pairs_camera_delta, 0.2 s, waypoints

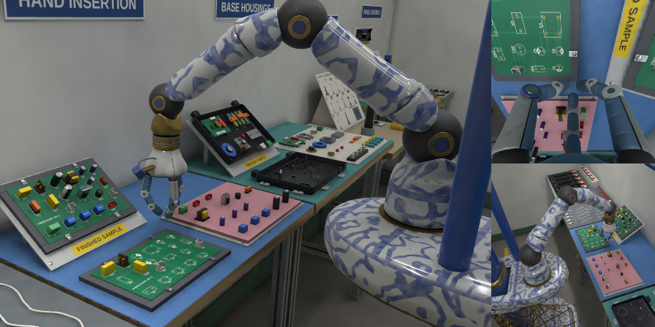R -181 106 1121, -6 95 31, -50 -30 81, 15, tips 0 -16 146, 12 7 145, -14 8 145. Base. Camera 510, 5 -95 -31

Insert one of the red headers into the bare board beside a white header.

position x=+54 y=-31 z=+137 rotation rx=+0.2 ry=+0.1 rz=-0.2 grip=+2 thumb thumb_x=+0 thumb_y=-1 thumb_z=+1 index index_x=+2 index_y=+1 index_z=+2 middle middle_x=+0 middle_y=+1 middle_z=+2 | base forward=+0 left=+0 turn_left=+0.0
